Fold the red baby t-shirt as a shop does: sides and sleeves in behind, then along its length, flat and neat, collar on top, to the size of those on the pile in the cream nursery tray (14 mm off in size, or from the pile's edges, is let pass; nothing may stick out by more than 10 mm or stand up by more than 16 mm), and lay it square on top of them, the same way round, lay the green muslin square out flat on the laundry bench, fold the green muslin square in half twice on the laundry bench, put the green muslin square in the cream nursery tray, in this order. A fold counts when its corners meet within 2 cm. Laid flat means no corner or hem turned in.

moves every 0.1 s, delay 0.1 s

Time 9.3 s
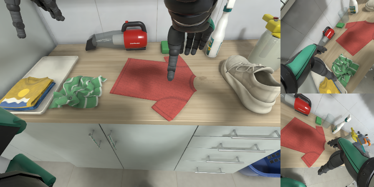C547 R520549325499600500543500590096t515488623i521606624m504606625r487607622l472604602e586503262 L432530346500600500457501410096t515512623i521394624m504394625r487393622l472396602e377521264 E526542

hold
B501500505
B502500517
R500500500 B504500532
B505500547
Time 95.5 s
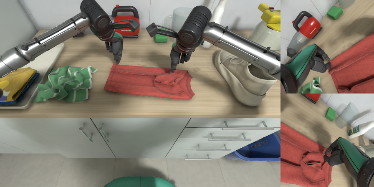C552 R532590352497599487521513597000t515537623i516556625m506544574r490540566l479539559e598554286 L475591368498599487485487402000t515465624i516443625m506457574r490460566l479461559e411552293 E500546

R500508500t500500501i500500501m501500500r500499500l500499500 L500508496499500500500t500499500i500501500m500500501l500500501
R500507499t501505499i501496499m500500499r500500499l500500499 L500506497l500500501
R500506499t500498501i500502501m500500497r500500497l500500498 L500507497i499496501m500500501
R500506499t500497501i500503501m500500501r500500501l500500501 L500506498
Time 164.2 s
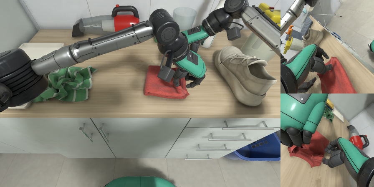C552 R538585357497600501401497515025t515527625i521567626m504566625r488567622l472569609e600555284 L535585328497598521401494514011t515472624i515434625m507457574r490460566l479461560e434550301 E500546

hold
hold
L500500500
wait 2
R500499500 L495498500
R501498500 L489495501500500499500
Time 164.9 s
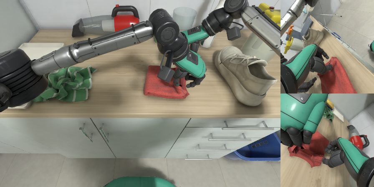C553 R538585357497600500401497515025t515527625i521567626m504566625r488567622l472569609e600554284 L535585328498598522401495514011t515472624i515434625m507457574r490460566l479461560e434550301 E500546

R501497501 L484493502500499498500
R502497501500500499500 L482493502
R502497501 L481493502499499499500
R502497501 L479493503499499498500e480497495
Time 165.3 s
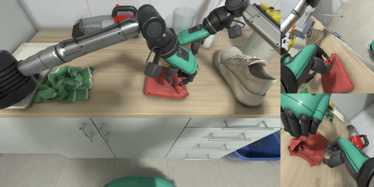C552 R539584358497600500401497515025t515527625i521567626m504566625r488567622l472569609e600554284 L528582329500598522401497513011t515472624i515434625m507457574r490460566l479461560e428550300 E500546

R502497501 L477495503
R502496501500500499500 L476496503500499498500
R503496501 L475498503499499497500
R503497501 L475499504498499497500
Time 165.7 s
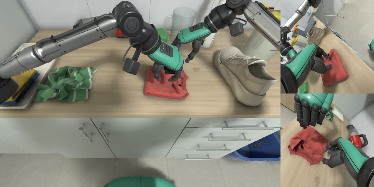C552 R540582359498600500401498515025t515527625i521567626m504566625r488567622l472569609e600553285 L518580330503598521401500511011t515472624i515434625m507457574r490460566l479461560e418550297 E500546

R503497501 L475500504498499496500
R503496501500500499500 L475500504498500496500
R502496501 L476500504498500496500
R502497501 L477500504499499496500
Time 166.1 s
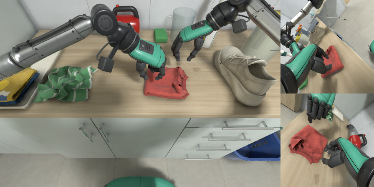C552 R541581359499600500401499515025t515527625i521567626m504566625r488567622l472569609e600553285 L507580332508598519401507510011t515472624i515434625m507457574r490460566l479461560e408552291 E500546

R502497501 L479500503499499497500
R502497501500500499500 L481500503499499497500
R502498501 L484500503
R502498500 L486500502499500498500
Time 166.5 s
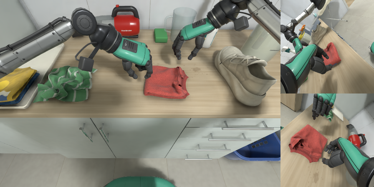C552 R542580359500600500401500515025t515527625i521567626m504566625r488567622l472569609e600552285 L499580333513598518401512509011t515472624i515434625m507457574r490460566l479461560e401554286 E500546

R501499500 L492500501
hold
hold
hold
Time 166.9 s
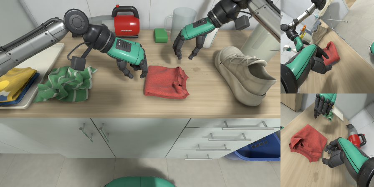C552 R542580360500600500401500515025t515527625i521567626m504566625r488567622l472569609e600552285 L495580334515597517401514509011t515472624i515434625m507457574r490460566l479461560e398554284 E500546

R497500498500500499500t500501500i500499500r500499500l501499500 L491497500499496501500e493494496
R494500497t500503500r500498500 L482495499498493501500e486491491
R492501496500500498500t500502500i500498500m500499500 L477493498498491501500
R491502495499500498500t500502500i500498500m500498500r500498500l500498500 L475493498498490502500
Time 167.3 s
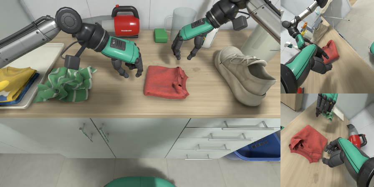C552 R541580359501600500401501515023t515528625i521566626m504566625r488566622l473568609e600552286 L490579333513598516401513502011t515472624i515434625m507457574r490460566l479461560e395552282 E500546

R491502495499500498500t500505499i500497500 L473492499498489502500
R491502495500500498500t500502500m500497500r500498500l500498500 L471492498498488502500
R490502495500500498500t500505499i500497499m500499500l500498500 L469492497498487502500
R490503495500500497500t500501500i500498500m500498500r500498500l500498500 L468491497498487502500
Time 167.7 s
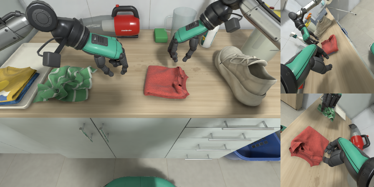C553 R537581357505600500401505515017t515532624i521563626m504564625r488564622l473566609e599552286 L478575332507599515402510484011t515472624i515434625m507457574r490460566l479461560e388548274 E500546

R490504495500500497500t500503499i500497499r500498500l500498500 L467491497497486503500
R491504495499500497500t500508498i500495499m500497499r500497500l500497500e498497502 L467491496497485503500
R492504495499500497500t500499500i500499500m500499500 L467491496497485503500
R492504496500500497500t500504499i500498500m500498500r500497500l500497500 L466490495497484503500
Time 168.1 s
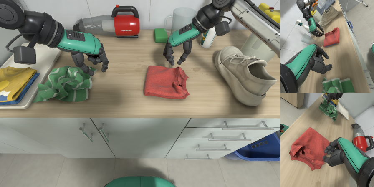C552 R533583355509600499402509515008t515537623i521559624m504561625r488561622l472563609e598552287 L463572331501599512407505462011t515472624i515434625m507457574r490460566l479461560e380543264 E500546

R493505496500500498500t500497502i500501501 L466491494497484503500
R495505497500500497500t500500501m500499500r500497500l500497500 L467491494497484502500
R496505498499500497500t500507498i500496499m500498499l500498500 L468491493497484501500
R497505499499500498500t500501500i500499500m500499500r500499500 L468492492498484500500t500501500i500499500
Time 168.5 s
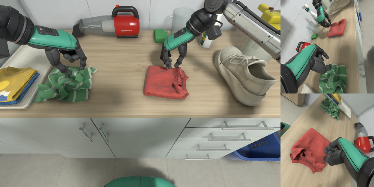C552 R531586353514599498402514515009t515535624i521559625m504560625r488558622l472560609e597552288 L448568328495600508419501441011t515472624i515434625m507457574r490460566l479461560e375537253 E500546

R499505500500500498500t500507498i500496499m500498500 L469492492499484499500
R500506499t500497502i500500501 L469492491499484499500t500502500i500498500
R500506499t500502500i500498500 L470492491498484499500
R501507500t501509497i500494498m500497499 L472492491498485499500
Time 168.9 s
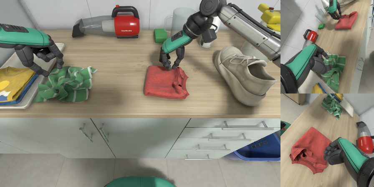C552 R530588353516599498402516515003t515539624i521556625m504558625r488558622l472559609e596553288 L434564324495600505436501423013t515473624i515433625m507457574r490460566l479461560e371530239 E500546

R501507500t500498500i500501500m500499500 L473493491499485499500t500501500
R500507500 L474493491499485499500i500499500e501490473
R500507500 L475493491499486499500e502493475
R501507500 L477494491499487499500t500501500i500499500
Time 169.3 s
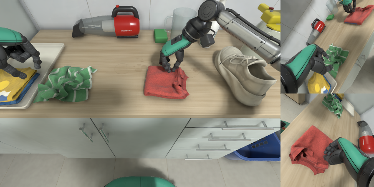C552 R530591353516599498402516515003t515539624i521556625m504557625r488558622l472559609e596554288 L423561320497600502456501410015t515474624i515432625m507457574r490460566l479461560e371525226 E500546

R501507499 L479496491499487499500
R501506500 L481495491499488499500t500501500i499499500
R501506500 L483495491499489499500t500501500
R501505499 L484496492499490499500i500499500
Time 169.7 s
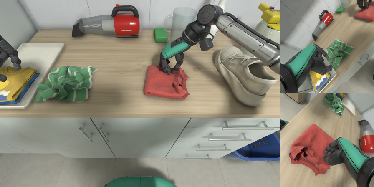C553 R531594353516599498402516515005t515537624i521557625m504557625r488558622l472559609e596555287 L414559316499600501473500404016t515475624i515432625m507457574r490460566l479461560e373521217 E500546

R501505499 L486497493499491499500
R501505500 L489497494500493500500
L494498497500496500500
hold
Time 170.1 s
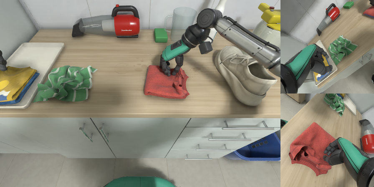C553 R531596353516599498402516515005t515537624i521557625m504557625r488558622l472559609e596556287 L408557313500600500485500401017t515476624i515431625m507457574r490460566l479461560e375518210 E500546

L500500500
hold
Rt500497500i501503500m500503500r500502500l500503500
R501500500500500501500
R503500499t500496501i500504501m501504501r500503500l500503500
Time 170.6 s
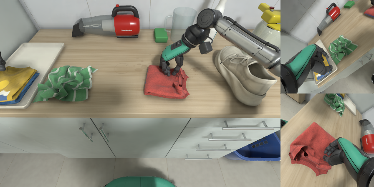C553 R531596353516599498402516515007t515536624i521558625m504558625r488558622l472561609e596556287 L408557313500600500486500401017t515476624i515431625m507457574r490460566l479461560e375518210 E500546

R503500499t500496500i500505500m501505501r500503500l500503500
R503500500t500496500i500506500m501506501r500504500l500503500
R503500500t500496500i500507500m500507501r500504500l500504500
R503500499500500501500m500506500
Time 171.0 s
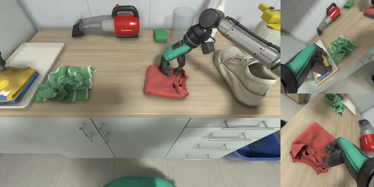C553 R532596353515599498402515515016t515532624i521563625m505563625r488562622l472565609e597556286 L408557313500600500486500401017t515476624i515431625m507457574r490460566l479461560e375518210 E500546

R503500499t500496500i500507500m499507500r500504500l500504500
R503500499500500502500i500506500
R503500499500500502500t500495500i500507500m499507500r500505500l500504500
R503501500500500502500t500496500i500506500m500506500r500504500l500504500
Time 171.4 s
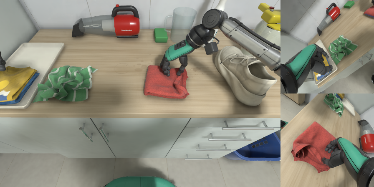C553 R534596353512599498402513515027t515528624i521570625m504570625r488567622l472569609e598556285 L408557313500600500486500401017t515476624i515431625m507457574r490460566l479461560e375518210 E500546

R502501500500500502500t500495500i500507500m500506500r500505500l500505500
R503500500501500502500t500495500i500506500m500506500r500504500l500505500
R503500499t500495500i500506500m500506500r500504500l500504500
R503500499500500501500t500495500i500506500m500506500r500504500l500505500
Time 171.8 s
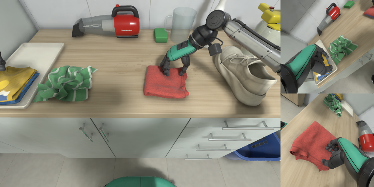C553 R535596352510600499402510515039t515522624i521576625m504576625r488573622l472574609e599557284 L408557313500600500486500401017t515476624i515431625m507457574r490460566l479461560e375518210 E500546

R503500500i500505500r500504500
R503501500500500501500t500495500i500506500m500505500r500505500l500505500
R503501500500500502500m500504500
R503500499t500495500i500505500m500505500r500504500l500504500
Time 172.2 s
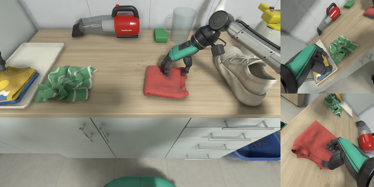C553 R536596352508600499401508515049t515517624i521581625m504581625r487578622l472580609e600557283 L408557313500600500486500401017t515476624i515431625m507457574r490460566l479461560e375518210 E500546

R503500499500500501500m500503501r500503500
R503501500500500501500t501495500i500505500m500504501r500504500l501504500
R503501500500500501500i500504501
R503500499500500501500t500496501i500504501m500504501r500504500l500504500
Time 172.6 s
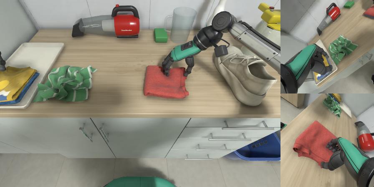C553 R537596352506600499401506515058t515512624i521586625m504586625r487582622l472584609e601557282 L408557313500600500486500401017t515476624i515431625m507457574r490460566l479461560e375518210 E500546

R502500499500500501500t500497500i500504500m500504500r500503500l500502500
R502501500500500501500t500496500i500504500m500504500r500504500l500504500
R503501500500500501500i500504500m500504500r500504500l501501500
R503501500501500501500t500495500i500505500m500505500r500505500l500504499
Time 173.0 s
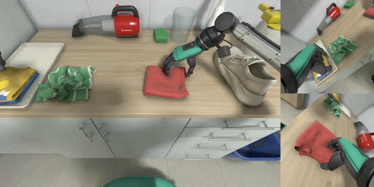C553 R538596352504600499401504515067t515508624i521590625m504590625r487586622l472589609e602557281 L408557313500600500486500401017t515476624i515431625m507457574r490460566l479461560e375518210 E500546

R503501499l500503499
R503500499500500501500
hold
Rm501500500
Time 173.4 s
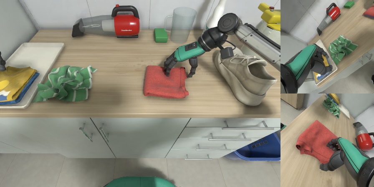C552 R539596352502600500401502515075t515504624i521594625m504594625r487590622l472592608e604558279 L408557313500600500486500401017t515476624i515431625m507457574r490460566l479461560e375518210 E500546

Ri500499500m500499500
Rm500498500
Ri500498500m500497500
R500498500
R500495500i500498500m500497500
R500493500i500498500
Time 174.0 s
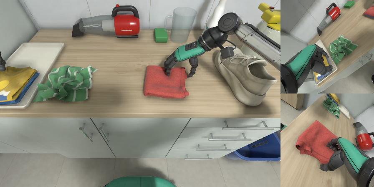C553 R539595352502600500401502515073t515503624i521592625m504592625r487591622l472592608e604558279 L408557313500600500486500401017t515476624i515431625m507457574r490460566l479461560e375518210 E500546

R500492500
R500491500
R500491500
R500492500e501494502
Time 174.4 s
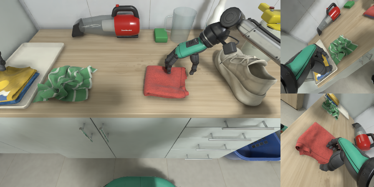C553 R539592352502600500401502515072t515503624i521590625m504590625r487591622l472592608e604557280 L408557313500600500486500401017t515476624i515431625m507457574r490460566l479461560e375518210 E500546

R500492500r500499500l500499500
R500493500500502500500t500505500i500497500m500499500
R500494500499504499500t500502500i500498500m500498500r500498500l500496501
R499494500499508499500t500502500m500499500r500496500l500497501
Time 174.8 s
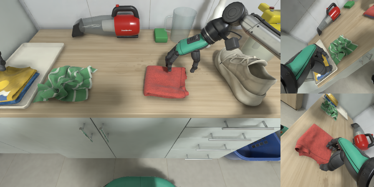C553 R539589352502600500401502517069t515505624i521589625m504590625r487590622l473591608e604555280 L408557313500600500486500401017t515476624i515431625m507457574r490460566l479461560e375518210 E500546

R498494499499511499500t500509500i500495500m500496500r500493500l500494501
R498495499499512498500t500504500m500495500r500496500
R498495499499513498500t500504500i500495500m500493500r500495500l500495500
R496495498499513499500t500503500i500495500r500495500l500496500
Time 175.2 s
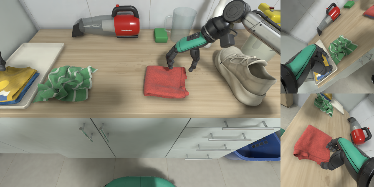C552 R539587351505600497406505533058t515511625i521584625m504585625r487584622l473584610e605554280 L408557313500600500486500401017t515476624i515431625m507457574r490460566l479461560e375518210 E500546

R495495497499513499500i500495500m500495500r500495500l500496500
R495495497499513498500t500504500i500495500m500495500r500495500l500496500
R495495496499513498500t500506500i500493500m500493500r500495500l500496500
R494496496499513498500t500509500i500495500r500495500l500496500
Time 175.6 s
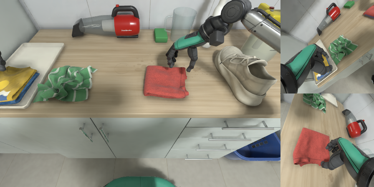C552 R537585350506600494414508551049t515515625i521578625m504578625r487578622l472579609e607553279 L408557313500600500486500401017t515476624i515431625m507457574r490460566l479461560e375518210 E500546

R494497496499512498500t500506500i500493500m500493500r500495500l500494500
R493497496499511499500t500504500r500495500l500496500
R493497496499511499500t500504500i500495500m500495500r500495500l500494500
R493497496499511498500t500504500i500495500m500495500r500495500
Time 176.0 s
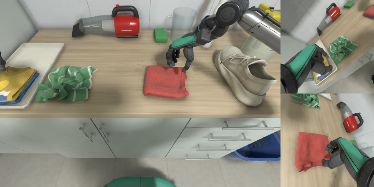C553 R534583348507599491425511566034t515522625i521571625m504571625r487572622l472573609e607552279 L408557313500600500486500401017t515476624i515431625m507457574r490460566l479461560e375518210 E500546

R492498495500511498500t500507500i500495500m500495500r500495500l500495500
R493498495500511499500t500505500i500495500m500495500r500495500l500495500
R493499496499510499500t500505500i500495500m500495500r500495500l500495500e498496503
R493499496499508499500t500505500i500495500m500495500r500495500l500494500
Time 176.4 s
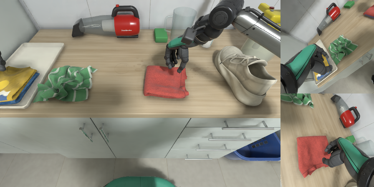C552 R531583346508599489438513577022t515528625i521565625m504565625r487565622l472567610e606552280 L408557313500600500486500401017t515476624i515431625m507457574r490460566l479461560e375518210 E500546

R494499496499508499500t500505500i500495500m500495500r500495500l500494500
R495500496499507499500t500505500i500495500m500495500r500495500l500495500
R495499497500506499500t500502500i500499500m500499500r500496500
Rt500508498i500496499m500498499
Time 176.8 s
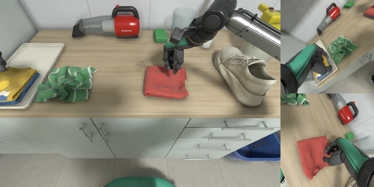C552 R528583345508599487447515584010t515534625i521559626m504559625r487559622l472560610e604551282 L408558313500600500486500401017t515476624i515431625m507457574r490460566l479461560e375518210 E500546

Rt499502500i500498500m500498500
Rt500507498i500496499m500498499
Rt501513495i500493497m500496498
R499500500t500498500i500501500m500501500r500501500l500501500
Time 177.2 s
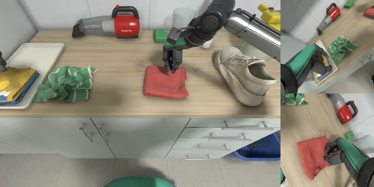C552 R528583345508599487449515585002t515539623i521556625m504557625r488558622l472560610e604551282 L408558313500600500486500401017t515476624i515431625m507457574r490460566l479461560e375518210 E500546

R496500500499497500500
R493500500499493501500t500492502i500504501
R491500501499491502500m500502501r500501500
R490500501499490502500t500497500i500503500m500502500r500502500l500502500
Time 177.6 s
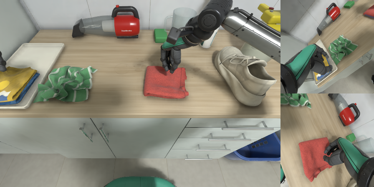C552 R526583345508599487443516581006t515536624i521558625m504558625r487559622l472561610e603551283 L408558313500600500486500401017t515476624i515431625m507457574r490460566l479461560e375518210 E500546

R489500501499489502500t500498500m500502500
R488500501498488502500t500497500i500503500m500503500r500503500l501503500
R488500501498488502500m500502500r500502500
R488500501498487503500t500497500i500503500m500503500r500503500l500503500
